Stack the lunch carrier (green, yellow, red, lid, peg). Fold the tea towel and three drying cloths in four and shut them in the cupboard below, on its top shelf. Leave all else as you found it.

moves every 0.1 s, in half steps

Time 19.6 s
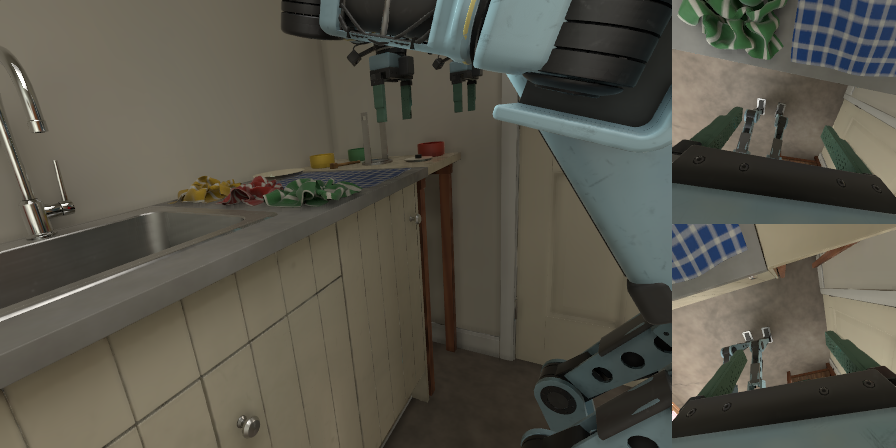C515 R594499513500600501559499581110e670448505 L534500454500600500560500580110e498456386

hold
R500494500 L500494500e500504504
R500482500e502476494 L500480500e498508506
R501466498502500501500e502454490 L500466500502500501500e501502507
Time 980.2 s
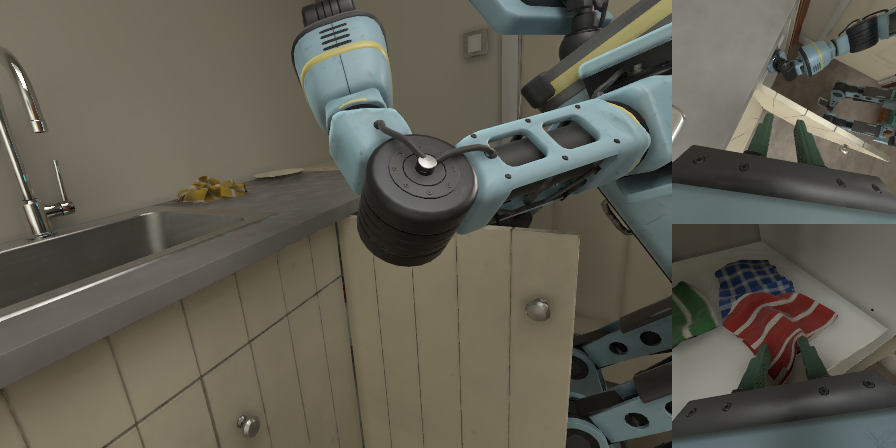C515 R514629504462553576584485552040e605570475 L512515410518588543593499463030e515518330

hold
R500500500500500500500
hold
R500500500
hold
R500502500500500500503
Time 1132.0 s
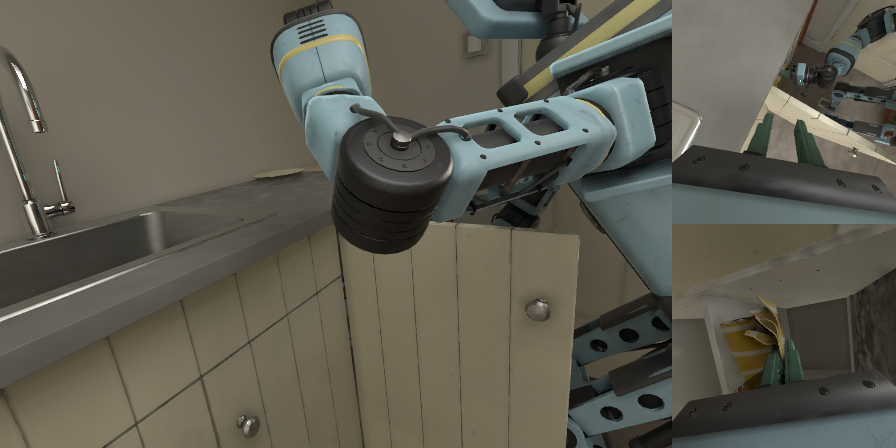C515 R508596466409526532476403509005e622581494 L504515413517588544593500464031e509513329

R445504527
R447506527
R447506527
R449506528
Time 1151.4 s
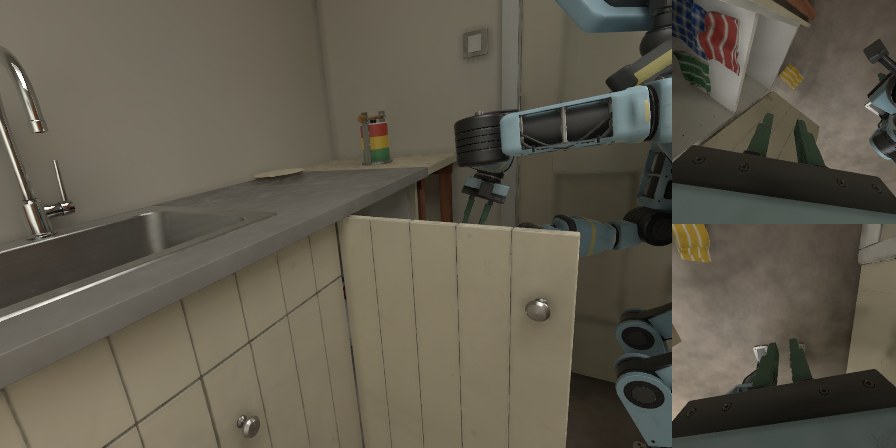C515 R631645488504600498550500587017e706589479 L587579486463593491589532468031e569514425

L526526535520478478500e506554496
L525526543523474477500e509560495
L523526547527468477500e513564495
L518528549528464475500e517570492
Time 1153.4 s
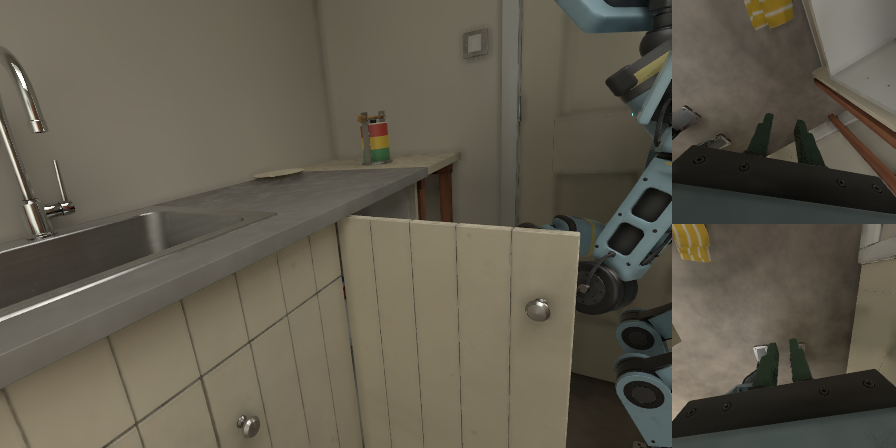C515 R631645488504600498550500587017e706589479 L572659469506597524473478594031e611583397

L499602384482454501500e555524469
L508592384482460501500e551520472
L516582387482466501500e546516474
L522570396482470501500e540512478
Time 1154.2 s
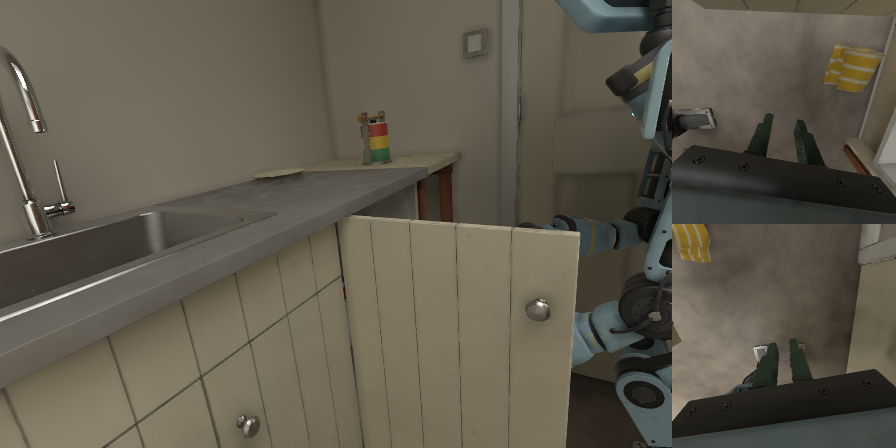C515 R631645488504600498550500587017e706589479 L580689427500600502435498576031e628589387

L513516469494492499500
L506508485
hold
hold
L500500500
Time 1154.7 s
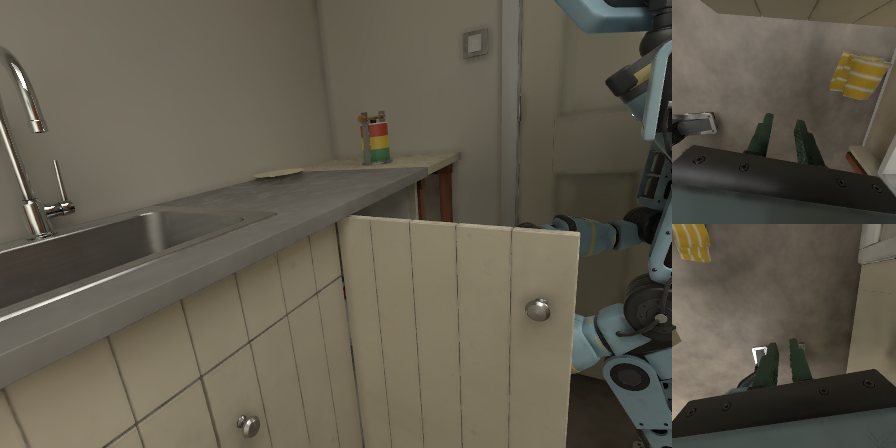C515 R631645488504600498550500587017e706589479 L582691424500600500433500575031e630589386

hold
B503500500
B512500500
B526500500
B541501501
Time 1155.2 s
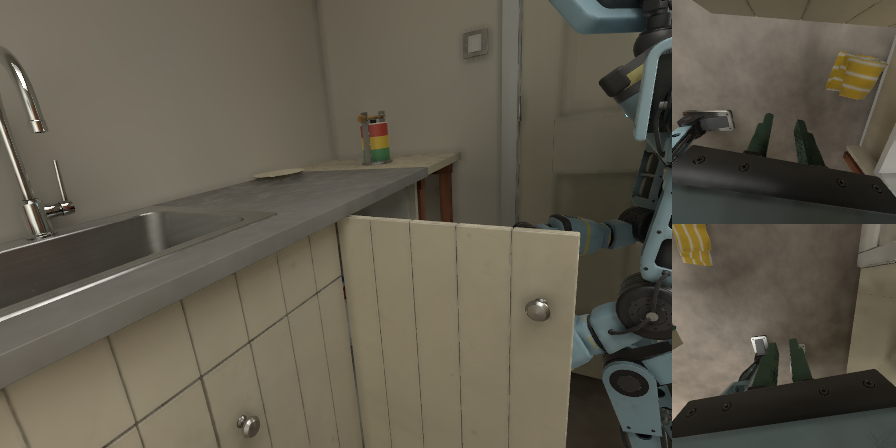C515 R628645491504600498550500587017e702589483 L578690427500600501433500575031e626589389

B551501501
B557500501
B559500501
B557500501
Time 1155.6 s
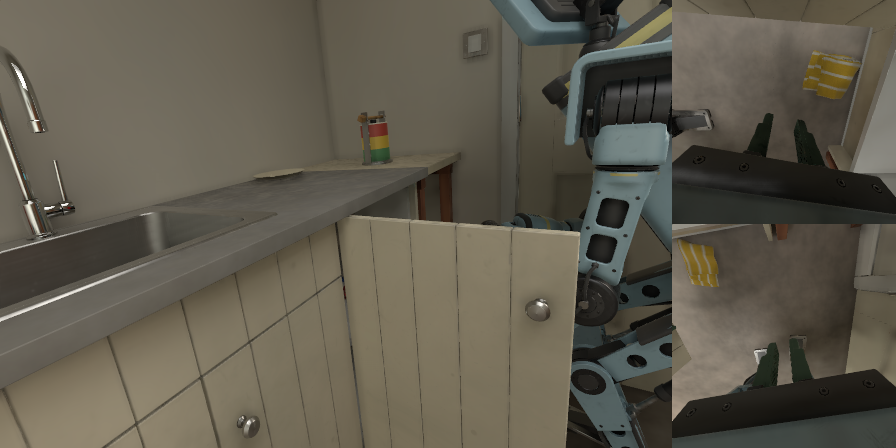C515 R611645504504600498549500587017e682589497 L561691439500600500433500574031e607589403

B551501500
B541501500
L501498498499500502500 B528500500
B513500500
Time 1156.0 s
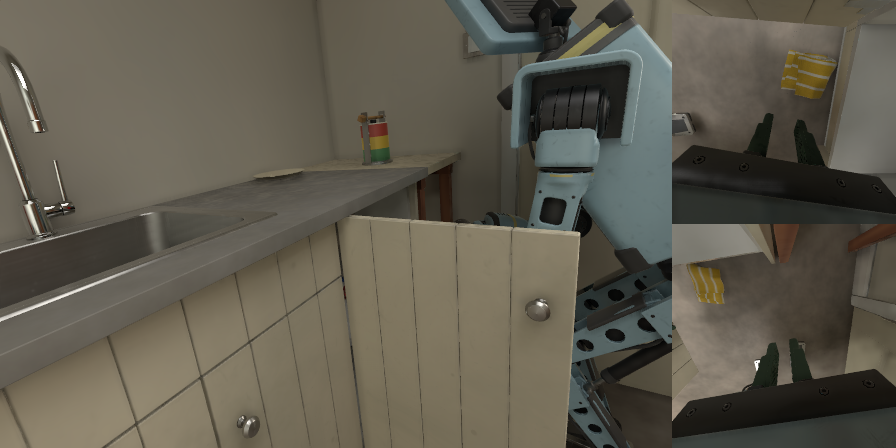C515 R593645517505600498549500587017e667589509 L543691452500600500433500574031e592589415

hold
hold
hold
hold
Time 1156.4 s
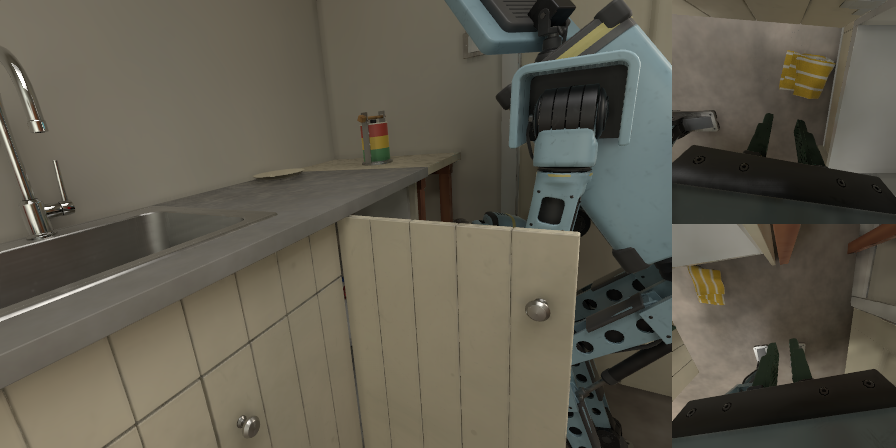C515 R593645517504600498549500587017e667589509 L543691452500600500433500574031e592590415

hold
hold
hold
R500504500 L500504500
R501514498e500512500 L503514499e500512500
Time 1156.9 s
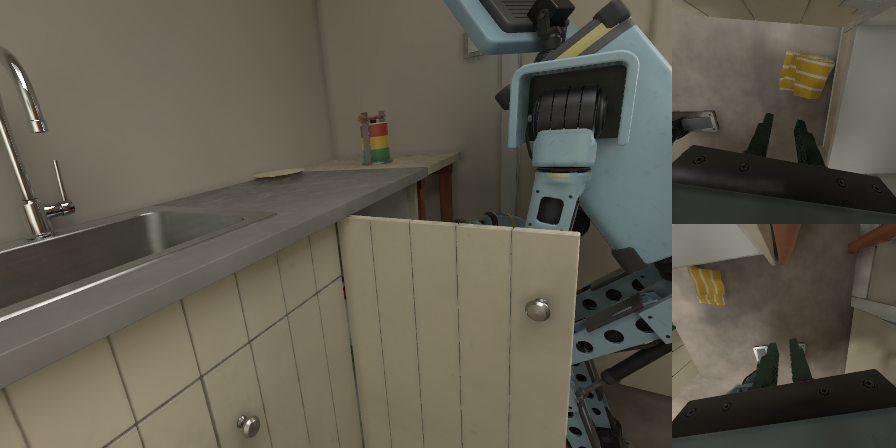C515 R593646517504600498549500587017e667589509 L543691453500600500433500574031e592589415

R503526499e500526500 L503526497e503526499
R503536499e500536500 L503538497e501536498
R500546500e500538500 L501546498e496538505
R500550500e498538499 L501548498e493538506
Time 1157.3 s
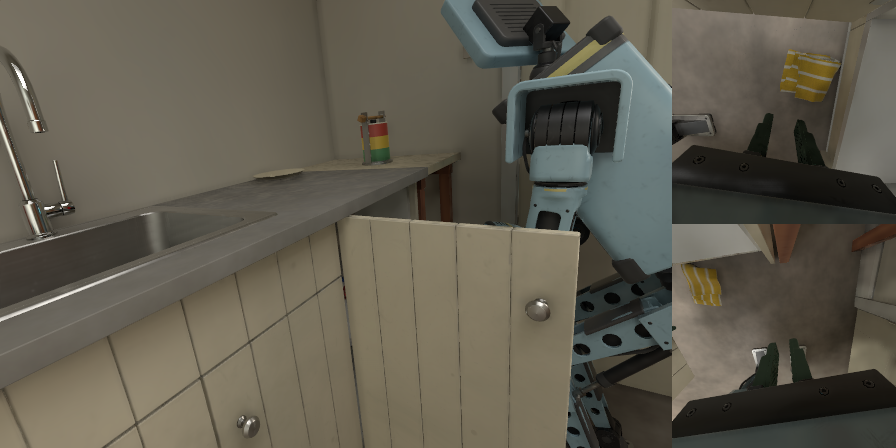C515 R593655517505600498549500587017e667596509 L544700452500600500433500574031e591596415

R500544500498500499500e498538499 L500544500500500500500e496538505
R500540500e499540502 L500540500e497540501
R500540500500500500500e499540502 L500540500e499540502
R500538500e500540500 L500538500e500540500
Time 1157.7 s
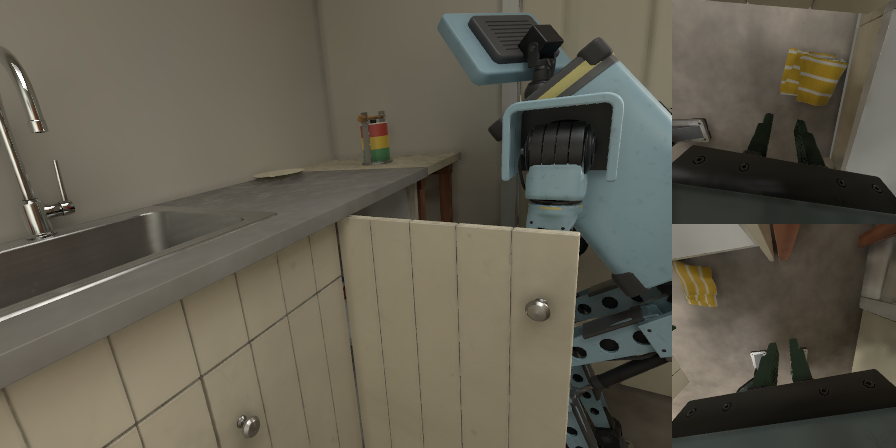C515 R593664517505600497549500587017e667604509 L544710452500600500433500574031e591605416

R500538500e500540500 L499538502500500500500e500540500
R500538500e500542500 L500538500e501542498
R500540500e499542502 L500540500e501544498
R500540500e499544502 L501542498e501544498
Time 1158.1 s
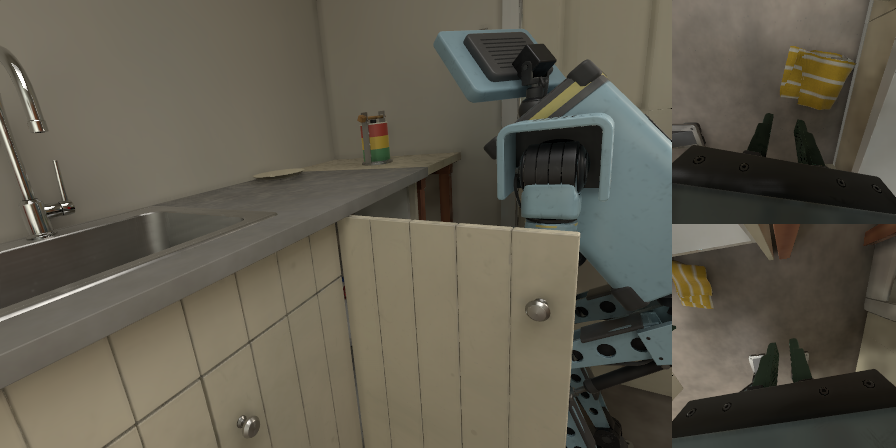C515 R593673517505600497549500587017e667613509 L544718452500600499433501574031e591614416

R500540500e499544502 L500540500e501544498
R500540500e499544502 L499540502e501544498
R499538502e499544502 L500538500e502546496
R499536502e499544502 L499536502e503546497
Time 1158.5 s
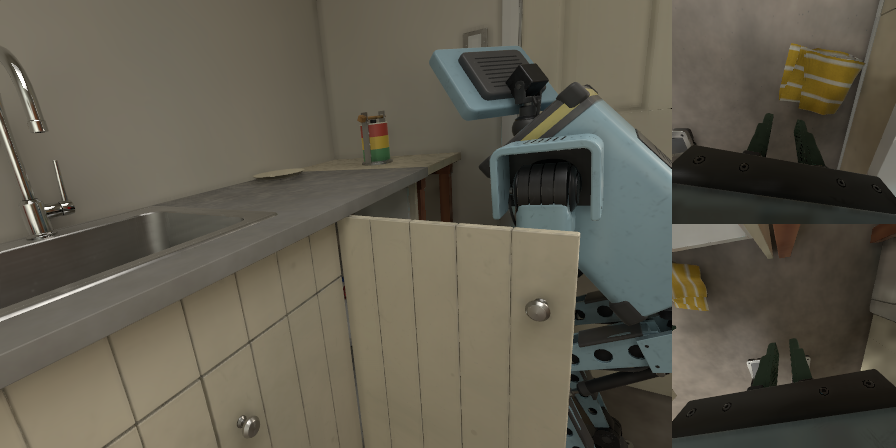C515 R593681517505600497549500587017e667623509 L544727452500600499433500574031e591623415

R500538500e500544500 L499538502e503546497
R500540500e500546500 L499540502e501546498
R497534501e499546502 L497534501e504546495
R497524501e499546502 L497524501e509546489
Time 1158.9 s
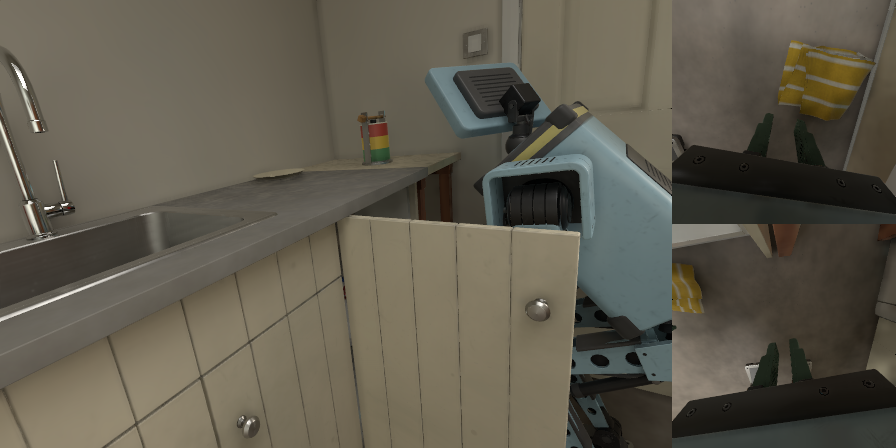C515 R593688517505600497549500587017e667633510 L544734452500600499433500574031e592633414

R499512502502500501500e500530500 L497514501e506530492
L497502501
hold
R501504498
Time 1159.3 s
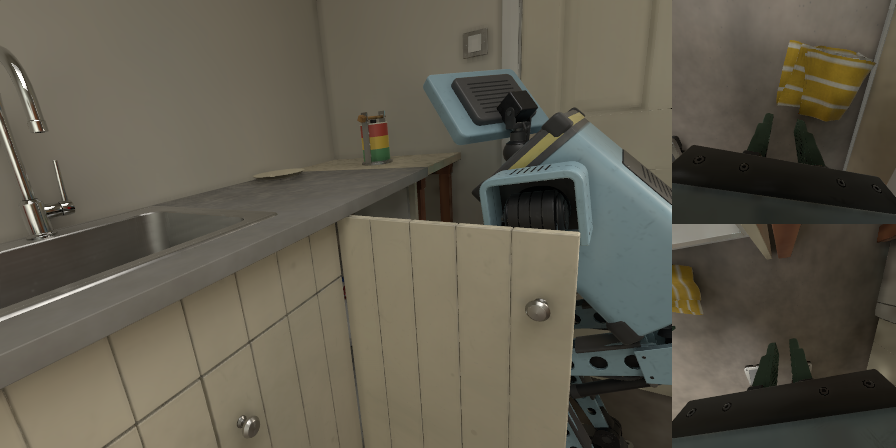C515 R593690517504600498549499587017e667637510 L543735452500600500433500574031e593637413

hold
hold
R500496500 L497502501
R500490500 L494500499502498501503
R500478500 L488498497
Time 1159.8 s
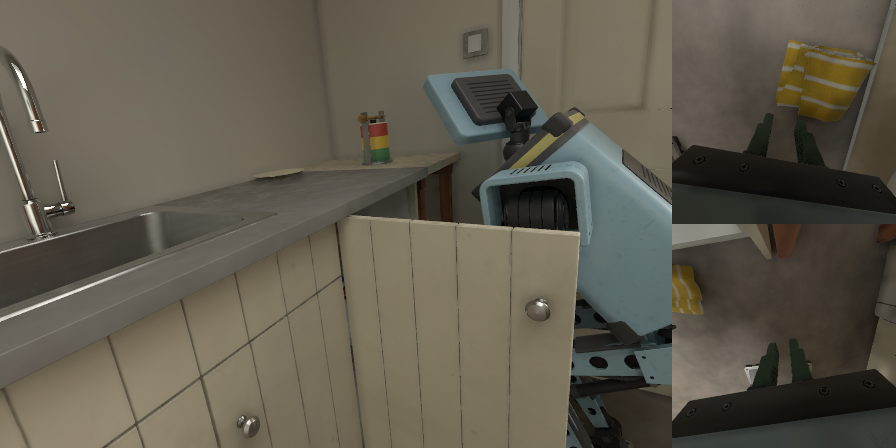C515 R593689517504600498549500587017e667637510 L542736453500600500433500574031e592637413

R500468500 L483498495500496500506
R500460500 L476496496500494500500
R500454500 L474496495500494500504
R500452500 L475496493500494500500
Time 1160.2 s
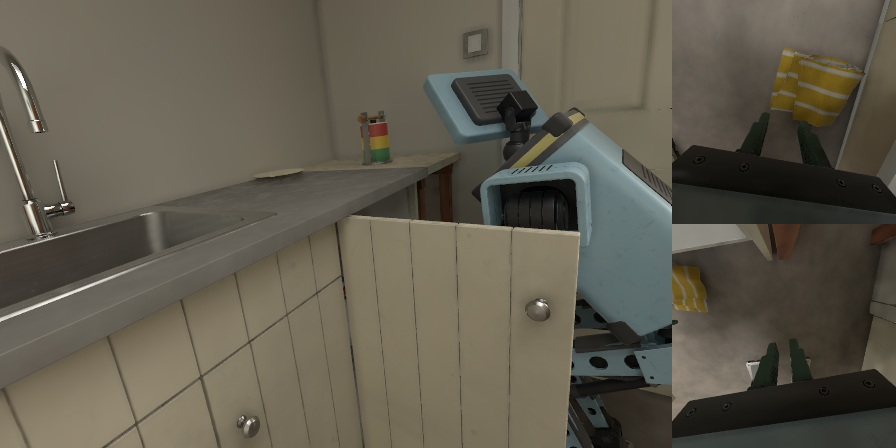C515 R593680517504600498549500587017e666637509 L538735451500600500430500572041e589637414

R499454502 L475496493500494500503
R499458502 L476496496500494500500
R500462500 L478498495500494500500
R500474500 L484498496
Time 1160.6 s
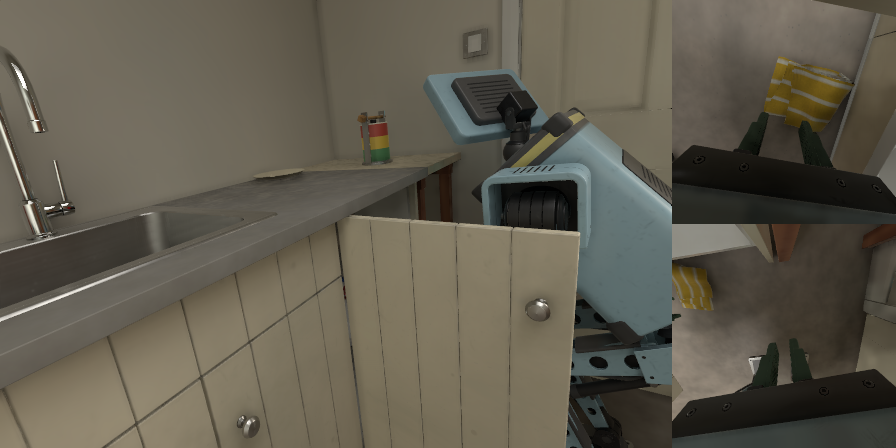C515 R593671517504600498549500587017e664636509 L532734450500600500427500568044e586637415

R500486500 L490498498500498500500
hold
hold
R500500500
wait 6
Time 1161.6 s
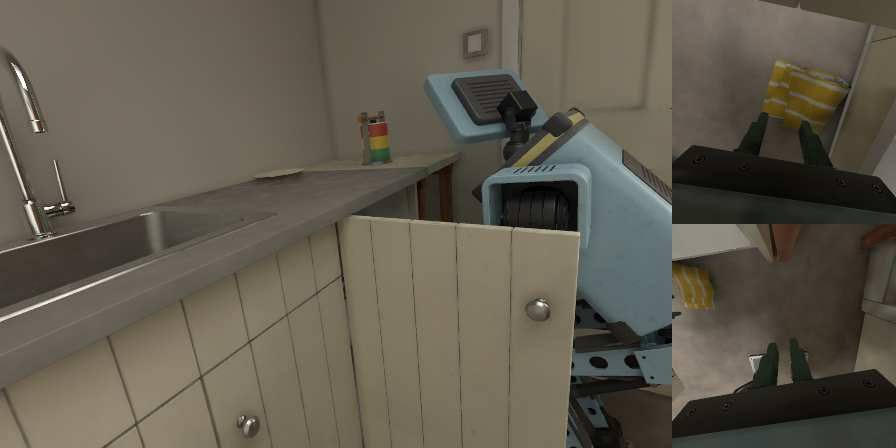C515 R593669517504600498549500587017e664636509 L531734450500600500426500568044e585637415

R503504499 L501504498
R503510499e503508499 L501510498e500508500
R500512500e500512496 L500512500e501514498
Re498510495 Le501510498
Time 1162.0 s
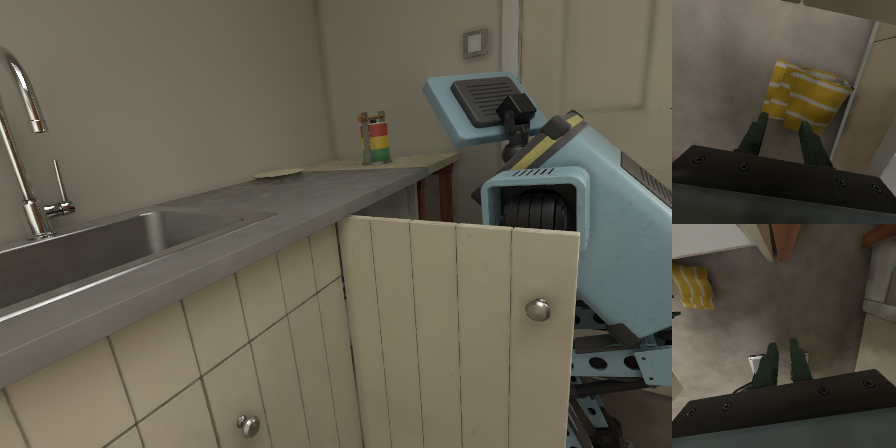C515 R593671517505600498549500587017e664638508 L531736450500600500426500568044e585638415

hold
hold
hold
hold
R502500505499500502500
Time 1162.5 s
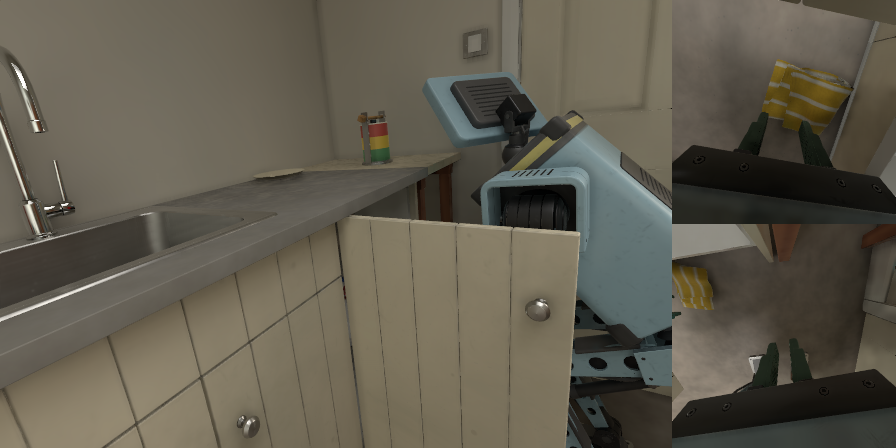C515 R593670517504600498549500587017e664638508 L531735450500600500426500568044e585639415

R506500511501500503500
R512500523504502506500
R517498536507504509500
R520498545508504512500
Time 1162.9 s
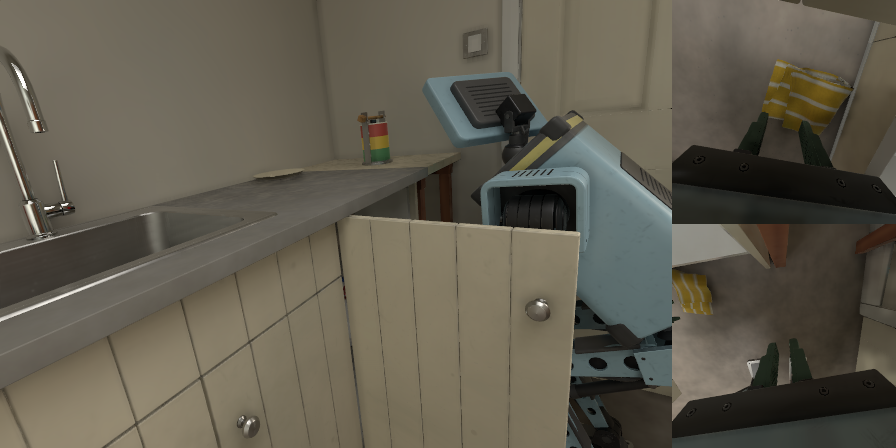C515 R595670522500600501551500586017e668639510 L531736450500600500426500568044e585639415

R524498551507502514500
R524498551507502514500
R524498551509504515500
R524496551509504515500
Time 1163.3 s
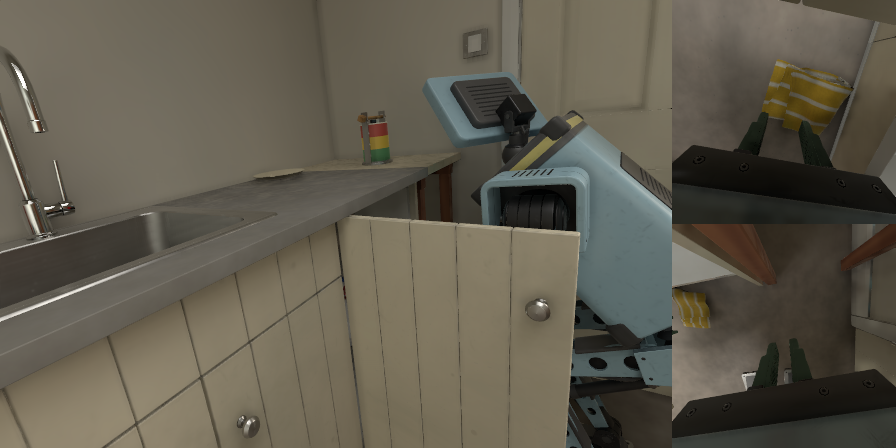C515 R600670532491599506552500585017e678639514 L531735450500600500426500568044e585639415

R524496550507504514500
R522496546508504512500
R519498543508504512500
R513500530
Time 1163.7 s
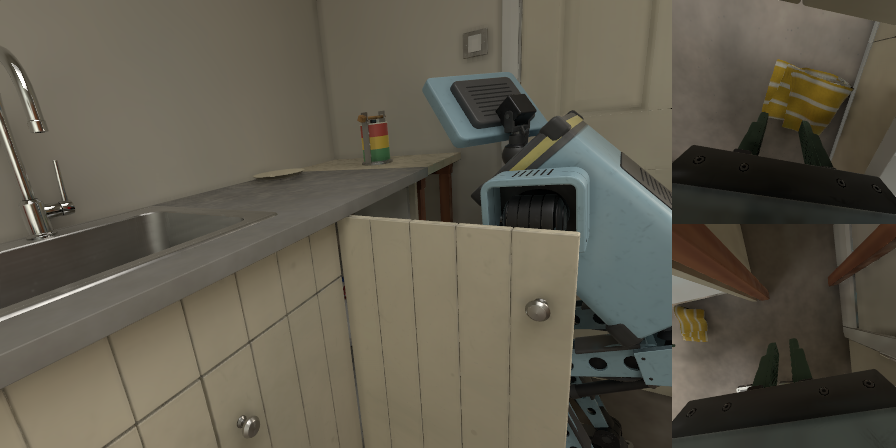C515 R605669544480597513555500584017e688638517 L531736450500600500426500568044e585639415

R508500517503500503500
hold
hold
hold
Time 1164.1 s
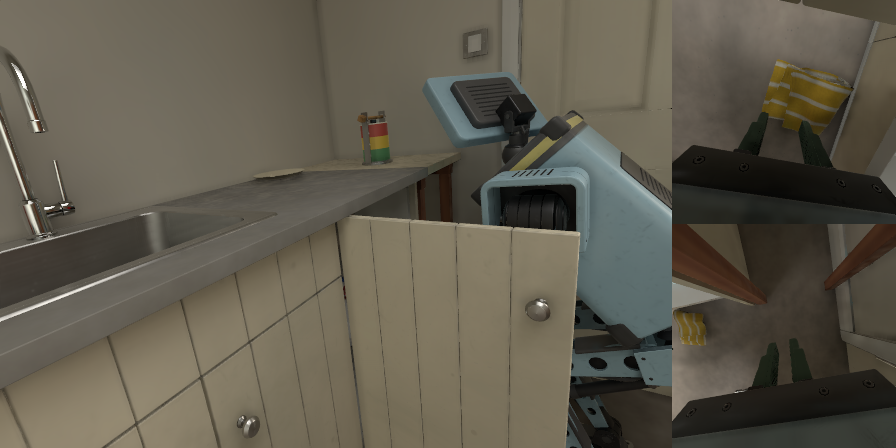C515 R606669546478597514555500584017e690637518 L531736450500600500426500568044e585639415

R500504500 L500506500
R500518500e499518493 L503520499e508520512
R501536498e497536488 L503536499e516540518
R500548500e495544487 L503548499e514550519
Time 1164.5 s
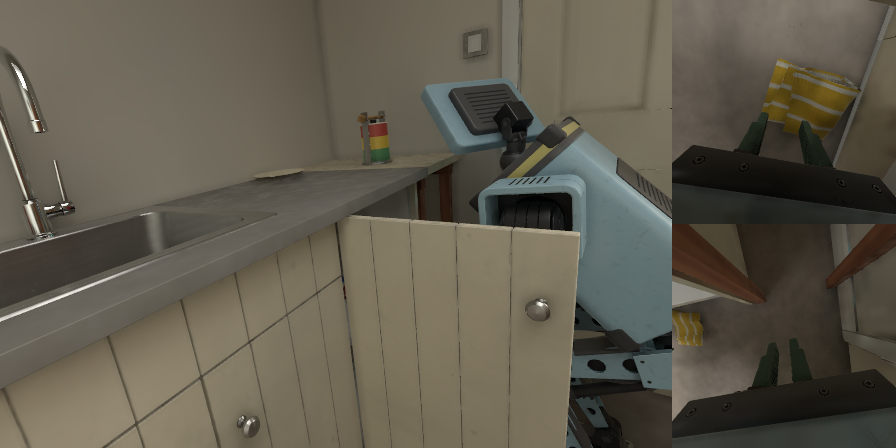C515 R606675545479597514555500584017e689641516 L532741450500600500426500568044e587643417

R499548502e497542488 L498548499e507546520
R500544500e498540490 L499544502e506544518
R500540500e498538490 L499540502e506542516
R499538502e496536490 L499538502e506540516
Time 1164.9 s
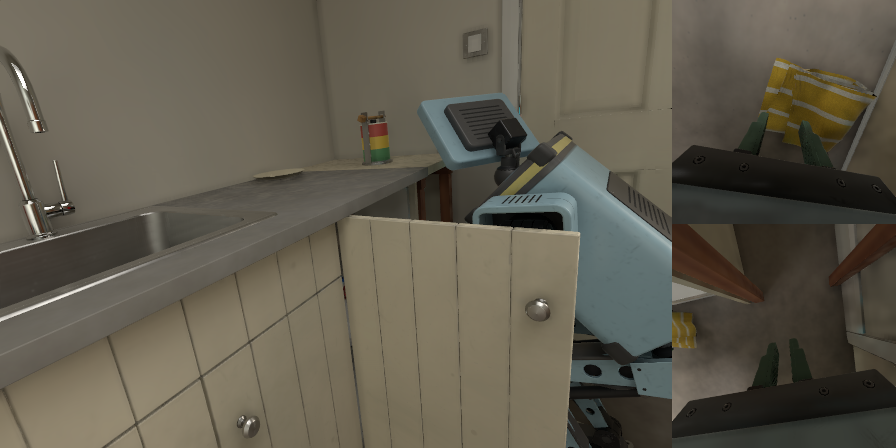C515 R606684546478597514555500584017e689650514 L532751450500600500426500568044e588653421

R499530502e496534490 L497530501e511536515
R500516500e496524490 L497514501e512526514
L500504500e508510508
hold
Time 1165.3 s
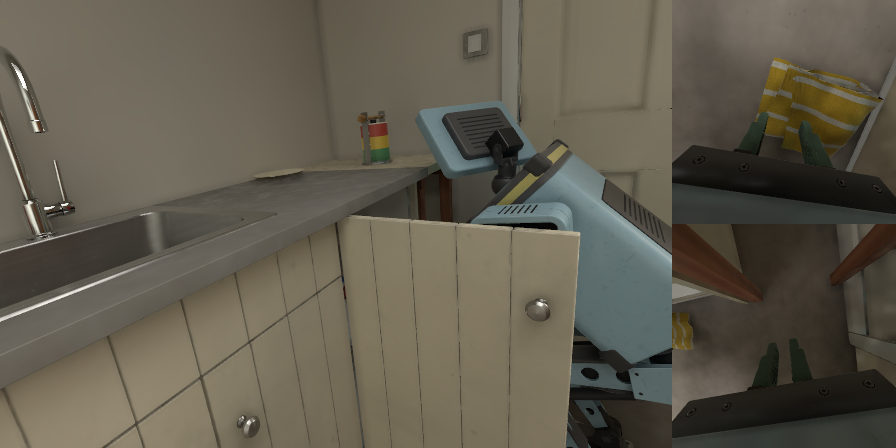C515 R606687546478597514555500584017e688655512 L531754450500600500426500568044e590658423

hold
hold
L499502502
L498506504
L496512505
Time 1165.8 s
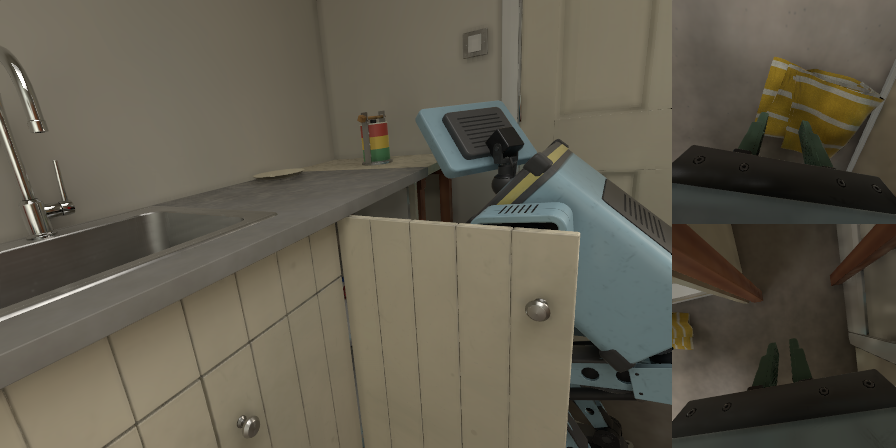C515 R606687546478597514555500584017e688654512 L531755450500600500426500568044e590658424

L492518508
L489520511
L489522511
L490520509
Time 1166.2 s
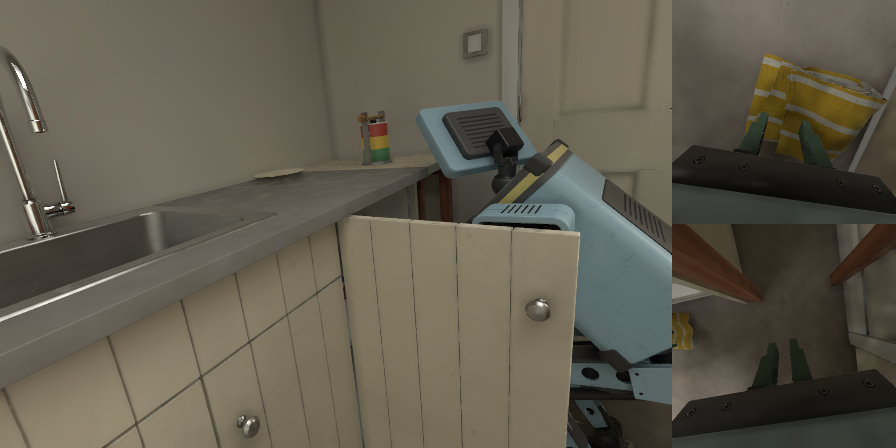C515 R606687546478597514555500584017e688654512 L529759452500600500426500568044e585658426

L491516507
L491514507
L493512506
L494508504
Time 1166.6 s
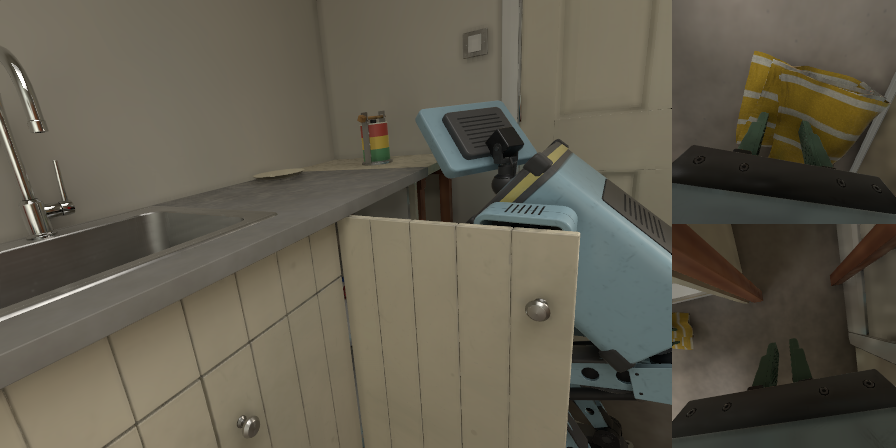C515 R606687546478597514555500584017e688654512 L527762454500600500426500568044e580657429

L497504503
hold
hold
hold
L501504498
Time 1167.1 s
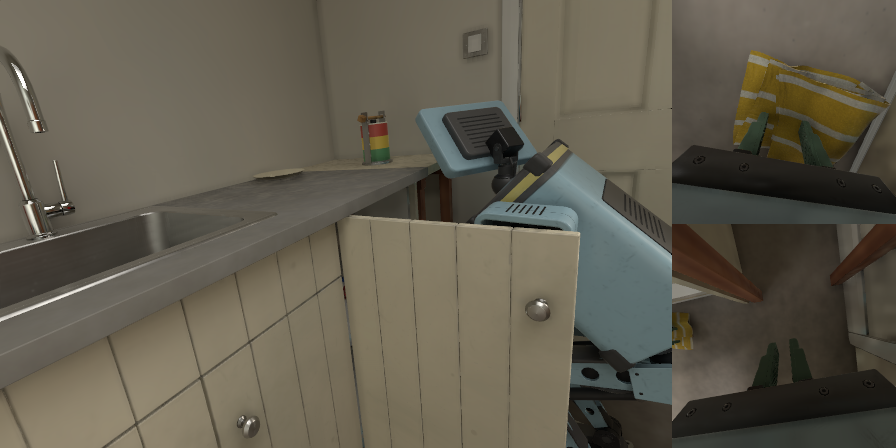C515 R606687546478597514555500584017e688654512 L527763454500600500426500568044e579657429

hold
L500504500
L499504502
L500504500
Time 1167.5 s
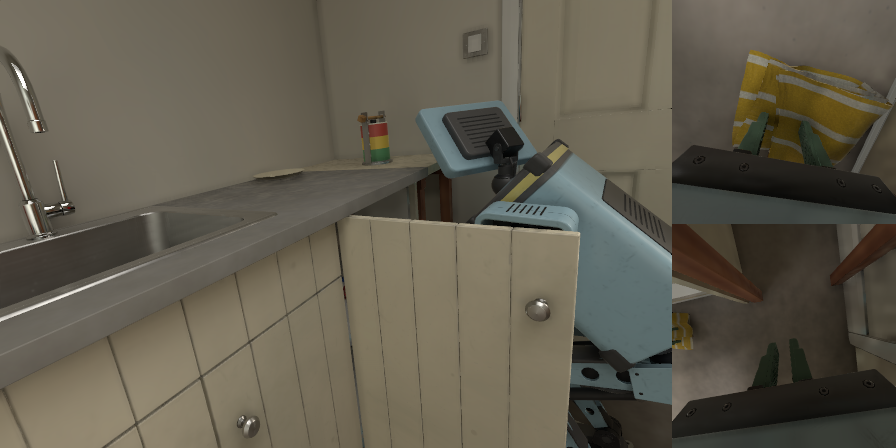C515 R606687546478597514555500584017e688654512 L527764454500600500426500568044e578657430

L500504500
L500504500
L500504500
hold
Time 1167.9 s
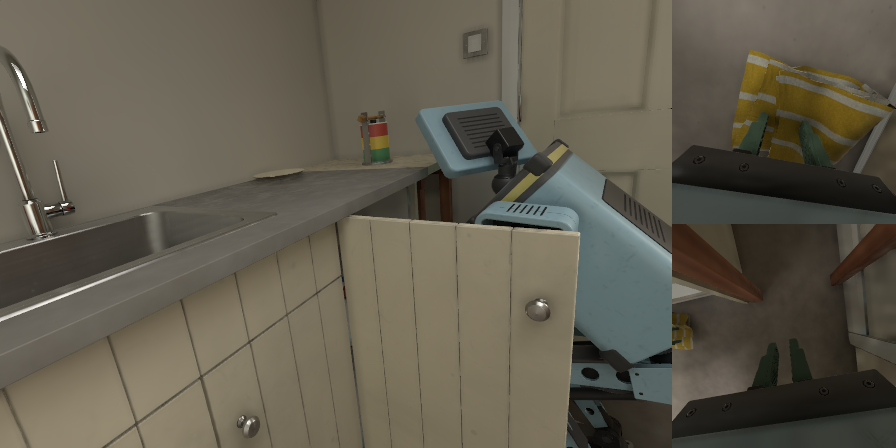C515 R606687546478597514555500584017e688654512 L527764454500600500426499568044e578657430

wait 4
L500504500
L500504500503500503500
L502504501505500504500
hold
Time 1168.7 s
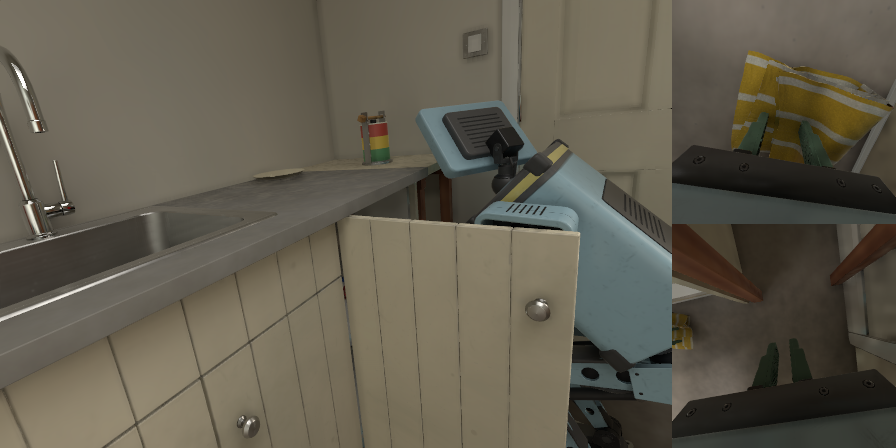C515 R606687546478597514555500584017e688654512 L527765454497600502426497568043e579657429

L502502501500500500494
L503504499
L504504500500500500492
L505504498
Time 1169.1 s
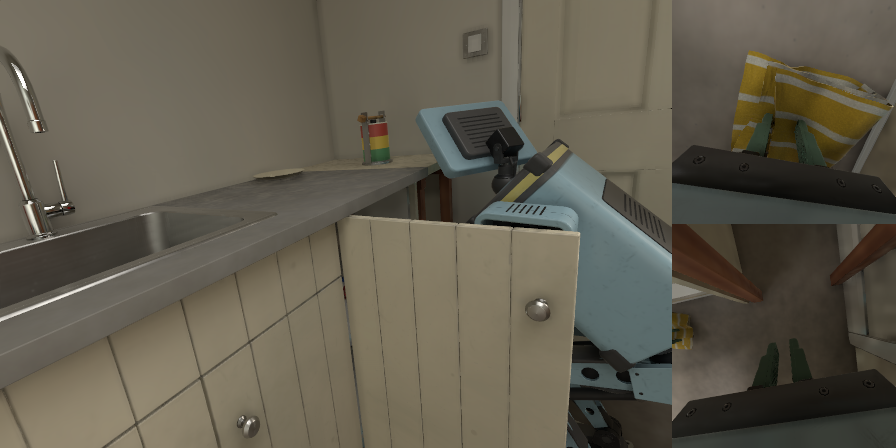C515 R606687546478597514555500584017e688654512 L527765454497600502426497568032e579657429

L505502498500500500496
L505504498
L504504500500500500494
L505504498
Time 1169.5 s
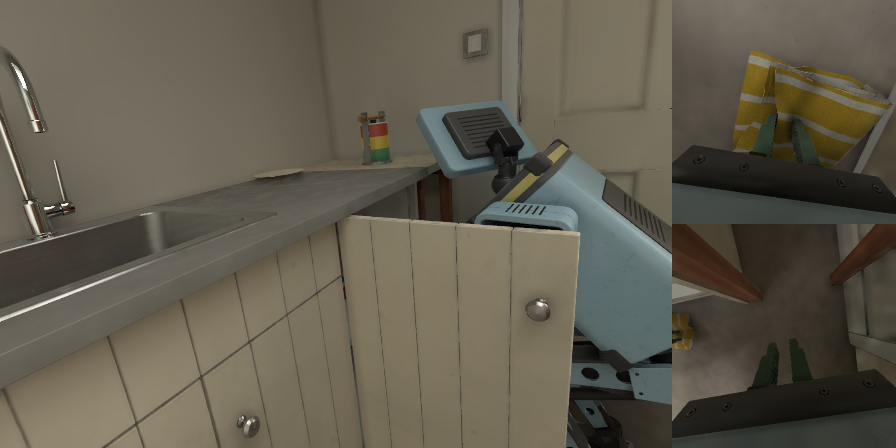C515 R606687546478597514555500584017e688654512 L527765453497600502427497568023e579657429

L505504498502500501495
hold
L505504498501498498495
hold
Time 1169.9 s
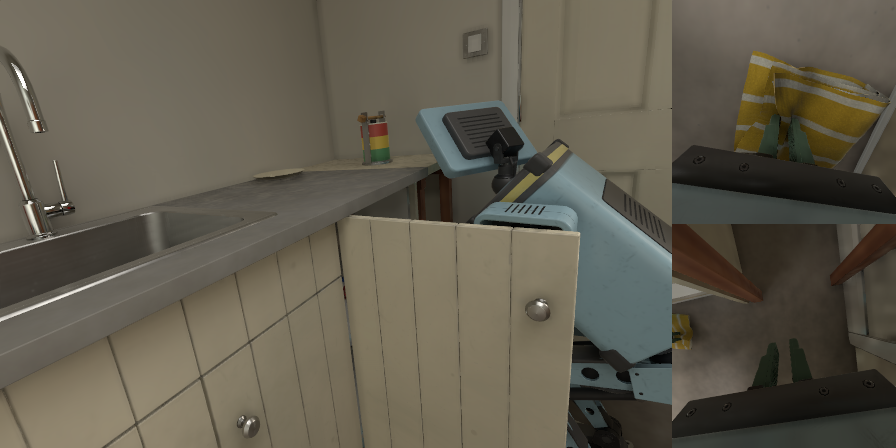C515 R606687546478597514555500584017e688654512 L528765453497600503426496567014e580657428

L505504498500500500495
L506504496
L506504496
L506504496
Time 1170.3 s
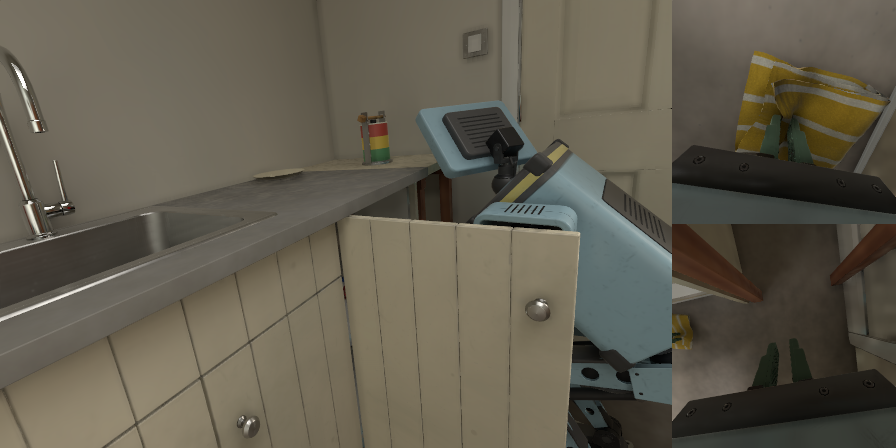C515 R606687546478597514555500584017e688654512 L528765453496600503426495567012e581657428

L508504497499500497494
L509504495499500497494
L506504496499500497495
L506506496500500500495
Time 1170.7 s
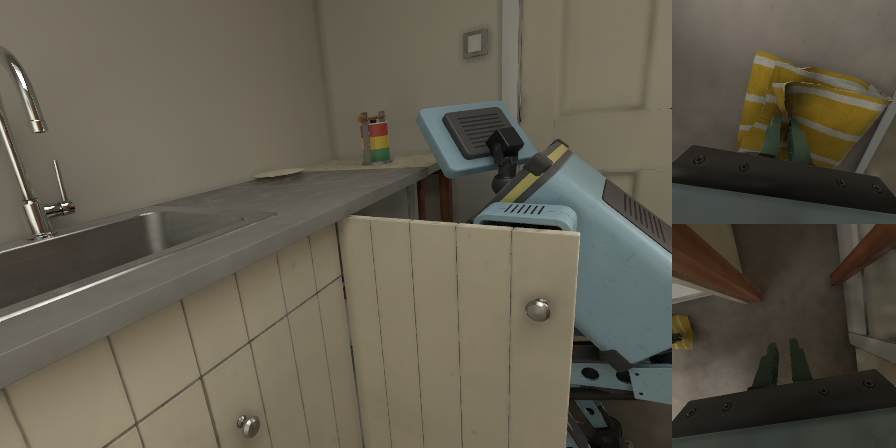C515 R606687546478597514555500584017e688654512 L529765453497600503426496567011e581657428

L505506498500500500495
hold
hold
L503500497
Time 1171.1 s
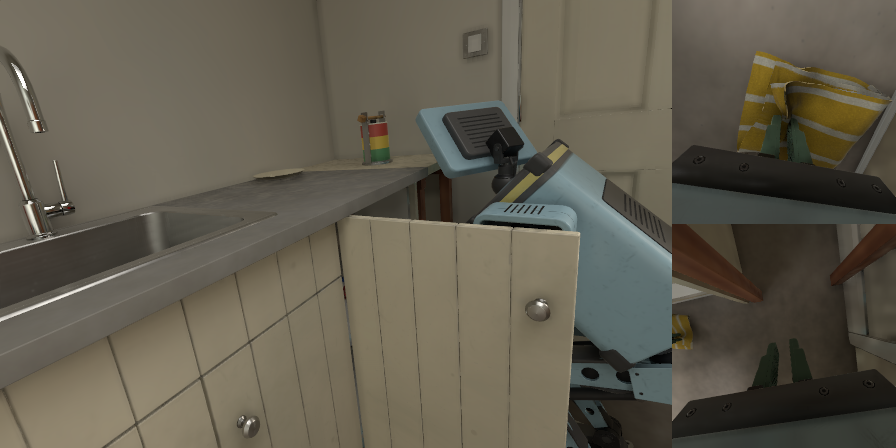C515 R606687546478597514555500584017e688654512 L529765453496600503426495568011e581657428

L506498496499500497500
L508492497497500497500
L507482499495500496500
L507472499497500497500
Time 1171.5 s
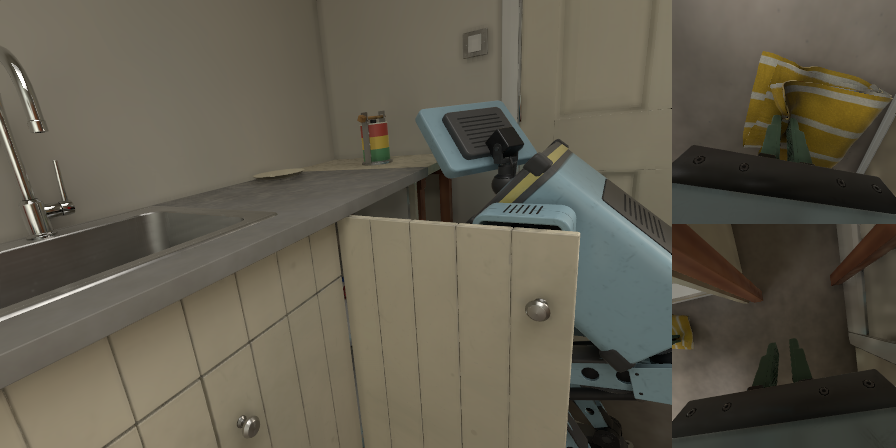C515 R606687546478597514555500584017e688654512 L530763452499600501426498568010e583658427

L506468496497500497500
L508466497
L509464499499500497500
L509462499
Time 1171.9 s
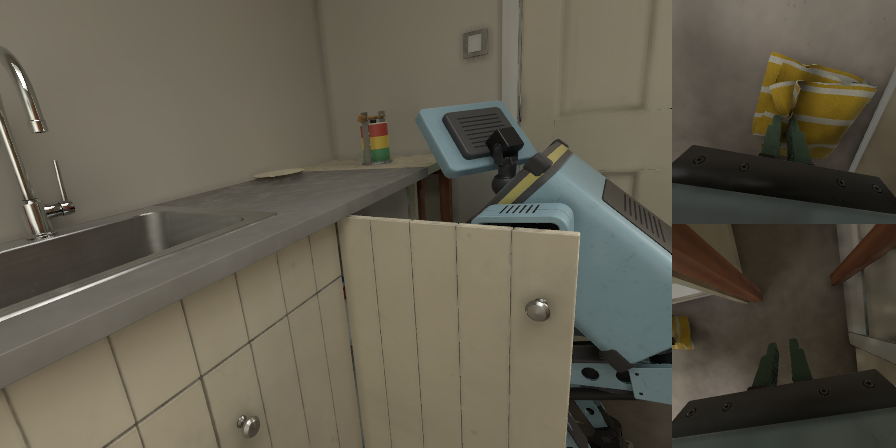C515 R606687546478597514555500584017e688654512 L532755452501600500426501568010e589658425

L510460498
L510460498
L510462498
L510466498
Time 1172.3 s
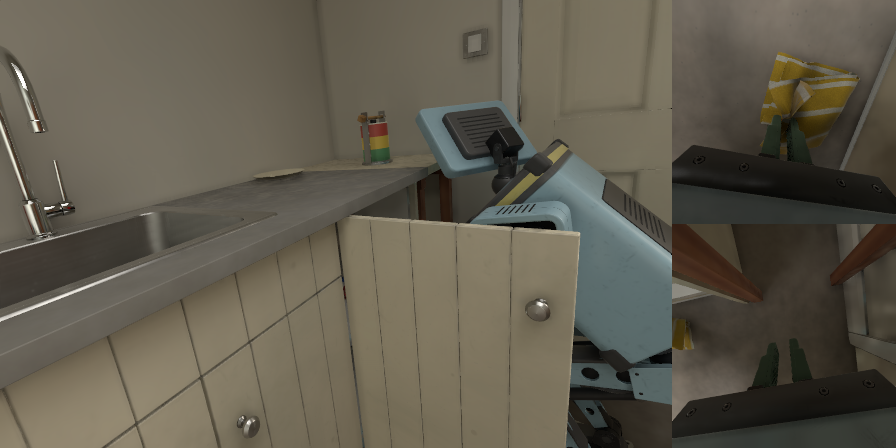C515 R606687546478597514555500584017e688654512 L534746451501600500426501568010e596658423

L509470499
L507478499
L503488499
hold
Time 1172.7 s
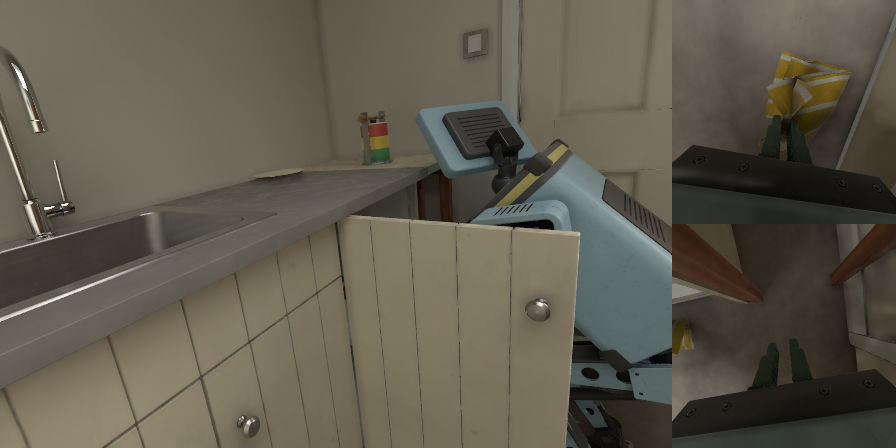C515 R606687546478597514555500584017e688654512 L535741451501600500426501568010e599657422

hold
hold
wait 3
R500496500 L500496500
R500490500e500492496 L500490500e502492501
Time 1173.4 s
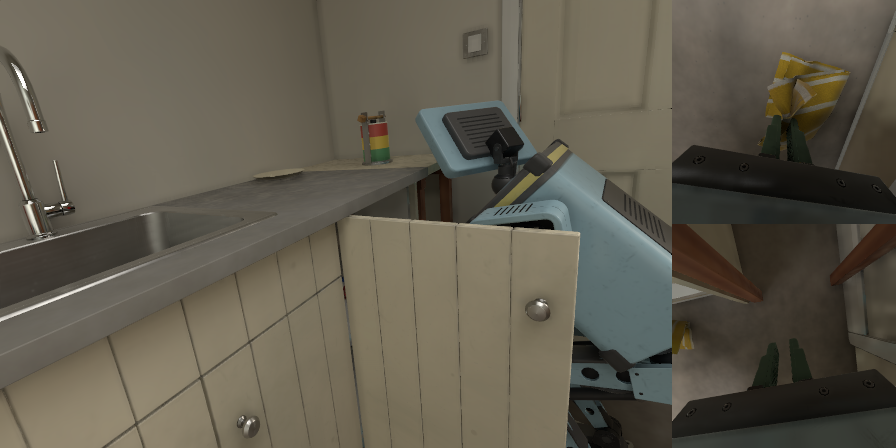C515 R606687546478597514555500584017e688654512 L535741451501600500426501568010e599657422

R500484500e498486495 L500484500e503486503
R500478500e500480496 L500478500e502480505
R500472500e499476497 L500472500e502474505
R500466500e499470497 L499464502e503468503
